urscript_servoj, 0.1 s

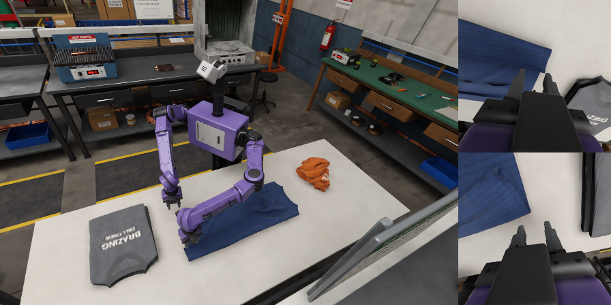R joints 127 -14 34 74 -5 -66 16, 522 36 914, 0 -1 -100, 74 -68 0, 40. L joints 93 32 82 62 64 103 -122, 633 234 916, -1 0 -100, 87 -50 -1, 40. Torso joints 727. Base. Camera 985 555 1909, -67 -33 -67, -49 87 7
servoj([2.2080, -0.2425, 0.5898, 1.2930, -0.0948, -1.1533, 0.2736]) # right
rq_move(146) # right
servoj([1.6198, 0.5590, 1.4235, 1.0898, 1.1086, 1.7967, -2.1270]) # left
rq_move(147) # left
set_torso([0.727])
set_base([0.000, 0.000, 0.0000])

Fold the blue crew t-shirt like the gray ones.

servoj([2.0749, -0.2812, 0.6898, 1.1744, -0.2324, -1.1976, 0.2780]) # right
servoj([1.5762, 0.5016, 1.4166, 0.9317, 1.1257, 1.7429, -2.2885]) # left
set_base([0.000, 0.000, -0.0002])
